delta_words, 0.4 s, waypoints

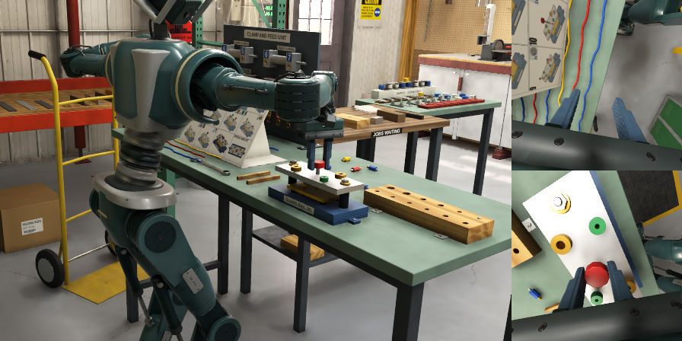R 174 391 1423, 1 100 2, -93 2 -37, 32. L -317 325 1985, 0 100 0, -81 0 -58, 50. Base. Camera 506, 1 28 96, 100 -3 0

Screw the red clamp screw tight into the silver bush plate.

R right 1 cw 7 close 32 L right 0 B500500500
